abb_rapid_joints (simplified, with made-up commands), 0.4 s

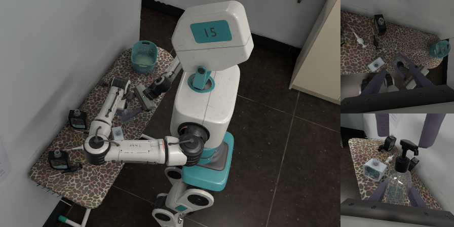R joints 38 59 -85 131 -3 -47 -134, 419 -112 812, 66 42 -62, 69 -67 27, 61. L joints 90 22 -90 111 85 -67 -86, 395 -62 948, 9 -38 -92, 6 -92 39, 82. Torso joints 361. Base. Camera 48 920 2207, 8 -62 -78, -96 -25 10
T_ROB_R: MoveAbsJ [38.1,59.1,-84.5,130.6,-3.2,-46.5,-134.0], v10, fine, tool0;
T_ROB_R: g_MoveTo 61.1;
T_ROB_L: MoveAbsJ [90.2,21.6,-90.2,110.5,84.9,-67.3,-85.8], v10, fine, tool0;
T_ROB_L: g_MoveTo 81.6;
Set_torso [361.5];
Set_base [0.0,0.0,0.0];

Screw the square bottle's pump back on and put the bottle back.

T_ROB_R: MoveAbsJ [36.5,60.1,-80.3,132.6,-2.0,-57.2,-125.2], v150, fine, tool0;
T_ROB_R: g_MoveTo 53.3;
T_ROB_L: MoveAbsJ [80.8,39.5,-97.5,126.8,58.2,-48.7,-103.3], v200, fine, tool0;
T_ROB_L: g_MoveTo 84.6;
